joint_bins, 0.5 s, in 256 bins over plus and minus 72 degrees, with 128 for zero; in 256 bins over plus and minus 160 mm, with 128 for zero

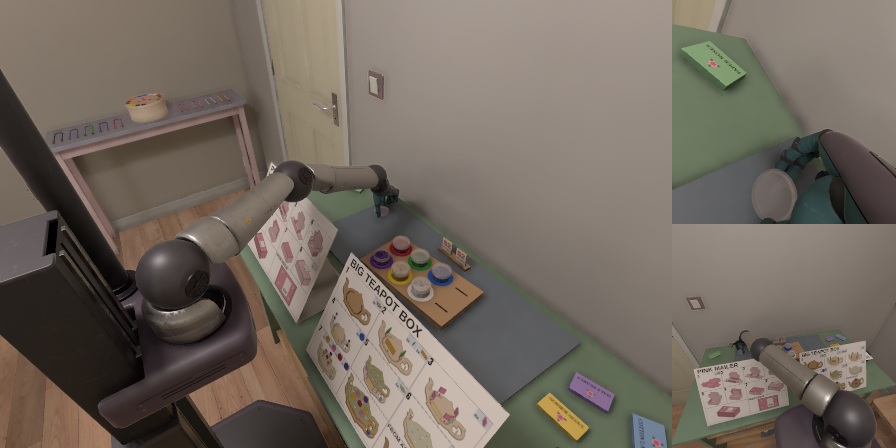R joints -31 93 -31 25 53 31 -28, 752 355 22, 0 0 -100, 84 54 0, 48, tips 15 14 124, 24 77 125, 6 78 125, -10 40 63, -21 40 56. Torso joints 778. Base. Camera 113 -509 816, 36 70 -62, 86 -50 -7

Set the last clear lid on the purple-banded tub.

133 98 148 169 141 130 71 88 128 129 128 128 127 128 128 128 128 128 128 125 128 128 126 127 128 128 128
